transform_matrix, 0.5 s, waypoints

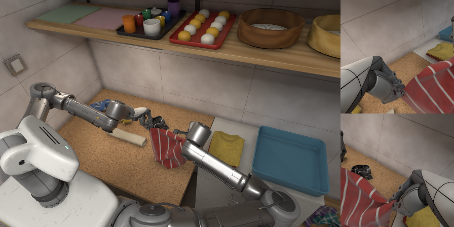R 583 -154 1008, 2 26 -97, 99 12 5, 0, tips 17 41 135, 26 51 135, 4 48 134, -11 47 60. L 584 65 1008, 2 -25 -97, -99 13 -5, 0, tips 17 -41 134, 26 -52 135, 8 -52 135, -11 -47 60. Base. Camera -28 -374 1806, 64 33 -69, 41 -91 -5
right matrix: -0.128 0.992 0.016 0.583 0.959 0.120 0.258 -0.154 0.254 0.049 -0.966 1.008; gripper: 0.000; thumb: 0.017 0.041 0.135; index: 0.026 0.051 0.135; middle: 0.004 0.048 0.134; ring: -0.011 0.047 0.060
left matrix: -0.134 -0.991 0.017 0.584 -0.960 0.125 -0.252 0.065 0.247 -0.050 -0.968 1.008; gripper: 0.000; thumb: 0.017 -0.041 0.134; index: 0.026 -0.052 0.135; middle: 0.008 -0.052 0.135; ring: -0.011 -0.047 0.060
base: 0.000 0.000 0.000

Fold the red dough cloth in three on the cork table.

right matrix: -0.134 0.990 0.040 0.612 0.960 0.119 0.254 -0.154 0.246 0.073 -0.966 0.978; thumb: 0.019 0.060 0.127; index: 0.023 0.043 0.131; middle: 0.005 0.042 0.131; ring: -0.011 0.046 0.060
left matrix: -0.135 -0.991 0.022 0.613 -0.959 0.125 -0.253 0.065 0.248 -0.055 -0.967 0.978; thumb: 0.019 -0.060 0.127; index: 0.023 -0.043 0.131; middle: 0.006 -0.042 0.130; ring: -0.011 -0.046 0.061
